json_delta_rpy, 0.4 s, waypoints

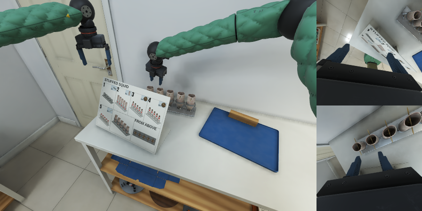R 898 16 222, 33 1 -95, -50 -85 -18, 51. L 806 300 374, 0 0 -100, 0 -100 0, 110. Base. Camera 152 4 640, 77 0 -63, 0 -100 0

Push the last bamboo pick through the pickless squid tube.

{"right": {"position": {"x": 1.6, "y": 13.4, "z": 22.0}, "rotation": {"roll": -1.3, "pitch": 15.4, "yaw": 9.1}, "grip": 0.54}, "left": {"position": {"x": 0.3, "y": 0.1, "z": -0.2}}, "base": {"forward": 0.0, "left": -0.1, "turn_left": 0.0}}
